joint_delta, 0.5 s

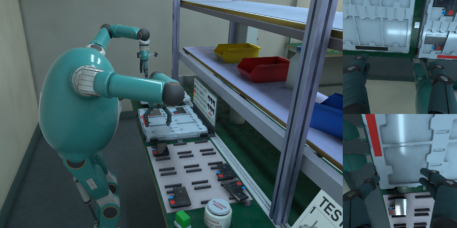R joints 86 49 -76 127 82 -86 98, 326 -83 67, 1 0 -100, 100 -2 1, 87, tips 0 -53 146, 12 51 147, -12 51 147. L joints 80 99 -54 131 -71 91 -37, 323 318 211, 0 1 -100, 0 -100 -1, 126, tips 0 76 146, 12 -74 147, -12 -74 147. Torso joints 474. Base. Camera 75 -1392 709, 22 89 -40, 97 -23 1

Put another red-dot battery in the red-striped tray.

R407787525617503562345499t500500500i500500500m500500500 L500500500500499501500500t500500500i500500500m500501500 B500500500
